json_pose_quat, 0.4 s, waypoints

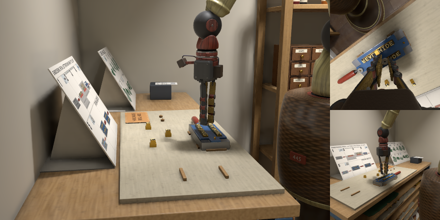R 449 -153 927, -1 -2 -100, 81 59 -2, 17. Base. Camera 1088 714 1197, -48 -85 -22, -87 50 -1
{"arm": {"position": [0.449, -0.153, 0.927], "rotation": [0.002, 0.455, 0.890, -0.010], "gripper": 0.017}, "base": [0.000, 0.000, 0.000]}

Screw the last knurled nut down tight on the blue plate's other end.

{"arm": {"position": [0.469, -0.077, 0.916], "rotation": [0.001, 0.202, 0.979, -0.004], "gripper": 0.013}}
